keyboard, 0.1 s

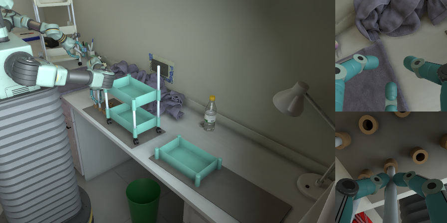R -412 843 1550, 1 100 0, -22 1 -98, 7, tips 0 -11 146, 10 6 146, -11 6 146. L -560 625 1794, 50 75 44, 66 0 -75, 40, tips 0 28 147, 24 -14 146, -25 -14 146. Base. Camera 1699, 1 51 86, 100 -2 0

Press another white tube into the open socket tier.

R> d2 r22 s2 x7 thumb 0 -2 1 index 3 2 3 middle -2 2 2
